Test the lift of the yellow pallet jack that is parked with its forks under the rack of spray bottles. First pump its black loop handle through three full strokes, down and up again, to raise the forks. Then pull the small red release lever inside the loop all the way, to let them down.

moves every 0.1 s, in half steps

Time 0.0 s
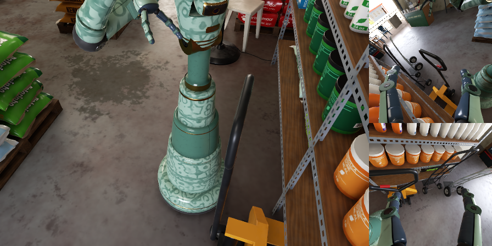C547 R491567367552561440448466421083t500451596i500549597e435591413 L588558426428545447465543583083t500550596i500451597e618585492

R499498502 L499498502
R499500502 L499502502
R499506504e498504501 L499506504e499510496
R499514504e496512501 L499514504e498520494
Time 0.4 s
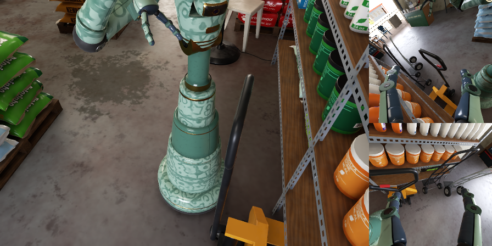C547 R491568367552561440448466421083t500451596i500549597e435592413 L588559426428545447465543583083t500550596i500451597e618586491

R499522502e496518501 L499522502e498526492
R499528502e498526501 L501528502e498532494
R499534502e498532501 L501534504e498538494
R501540504e500540500 L499540504e499544496
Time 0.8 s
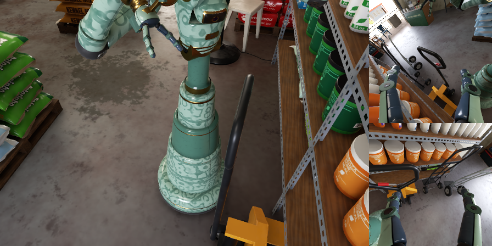C547 R490575367552561440448466421083t500451596i500549597e435598413 L588565426428545447465543583083t500550596i500451597e617593491

R501546504e501546502 L499546502e499548498
R499544502e501544502 L499546502e499546498
R499538502e500538500 L499540502e499542496
R499536502e499536498 L499536502e501538496
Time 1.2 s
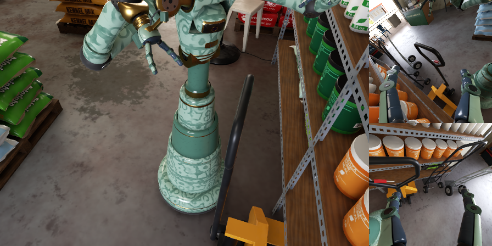C547 R491585367552561440448466421083t500450596i500549597e435607413 L588576426428545447465543583083t500550596i500451597e617603490

R499540502e499540498 L501538502e501542496
R499542504e499540498 L501540504e500546494
R499544504e500544500 L499544504e499548496
R499540502e499540498 L499542502e501544496
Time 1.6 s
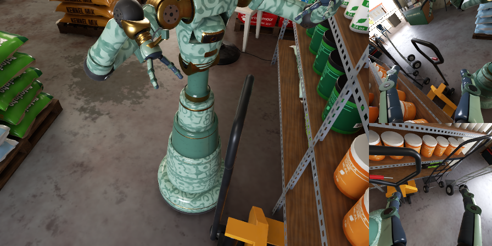C547 R491595367552561440448466421083t500450596i500549597e435617413 L588586426428545447465543583083t500550596i500451597e617613490

R499540502e499540498 L499540502e501544496
R501542502e501542498 L499542502e501546496
R501540502e501540498 L499540502e501544496
R499536502e499538498 L501538502e501542496
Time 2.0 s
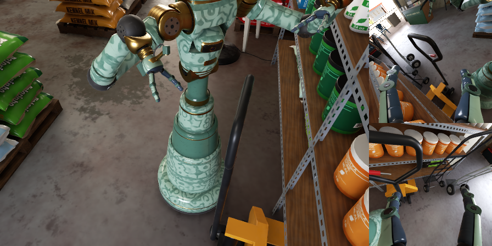C547 R491604367552561440448466421083t500450596i500549597e435626413 L588595426428545447465543583083t500550596i500451597e618623489

R499540504e499540498 L501540504e501544496
R499542504e499540498 L499540504e501544496
R499542502e501542498 L499542502e501544496
R499540502e501540498 L499540502e501544496
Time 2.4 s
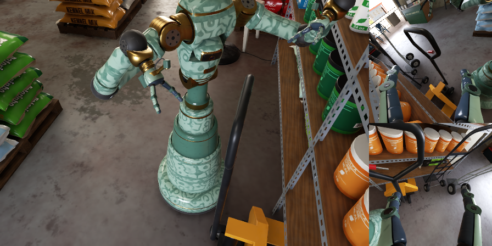C547 R491614367552561440448466421083t500450596i500549597e435636413 L588604426428545447465543583083t500550596i500451597e618632489

R501540502e503542497 L501542502e501544496
R501540502e503540497 L501540502e501542496
R499538504e501538498 L499538502e501540496
R499536504e501536496 L499536504e503540495
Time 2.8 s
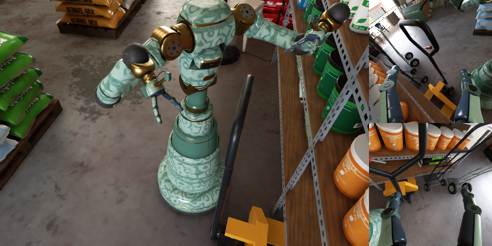C547 R491622367552561440448466421083t500450596i500549597e435645413 L588613426428545447465543583083t500550596i500451597e618642488

R499538502e501540496 L499538504e503544495
R499544502e501544498 L499544502e501546496
R499540502e501542498 L499540502e503544495
R499540502e503542495 L501540502e503544495
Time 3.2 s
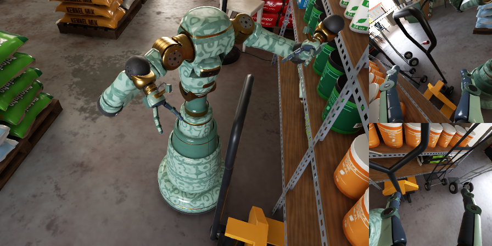C547 R491630367552561440448466421083t500450596i500549597e436655412 L588621426428545447465543583083t500550596i500451597e619651488

R499542502e503544495 L501542502e502546493
R501544502e503546497 L499544502e500548494
R501538502e503540497 L499540502e501544496
R499536502e501536496 L499536504e503540495
